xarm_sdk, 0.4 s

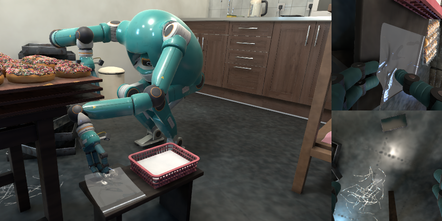R 507 15 464, 0 0 -100, 0 100 0, 126, tips 0 -75 146, 12 74 147, -12 74 147. L 654 370 262, 1 71 -71, 1 71 71, 21, tips 0 20 146, 12 -18 147, -12 -18 146. Camera 1041 1015 722, -69 -65 -30, -70 72 4
right.set_servo_cartesian([506.5, 14.9, 463.6, -180.0, 0.0, 180.0])
right.set_gripper_position(850)
right.move_thumb(0.0, -74.9, 145.6)
right.move_index(11.5, 73.6, 146.7)
right.move_middle(-11.5, 73.6, 146.7)
left.set_servo_cartesian([654.3, 369.7, 262.1, 135.1, 0.0, 178.9])
left.set_gripper_position(141)
left.move_thumb(0.0, 19.9, 145.6)
left.move_index(11.5, -18.3, 146.5)
left.move_middle(-11.5, -18.1, 146.4)

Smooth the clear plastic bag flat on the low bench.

right.set_servo_cartesian([506.6, 15.0, 463.6, -180.0, 0.0, 180.0])
left.set_servo_cartesian([652.7, 333.3, 286.1, 129.6, -0.1, 178.2])
left.set_gripper_position(154)
left.move_thumb(0.0, 19.8, 145.6)
left.move_index(11.5, -20.3, 146.5)
left.move_middle(-11.5, -19.5, 146.7)
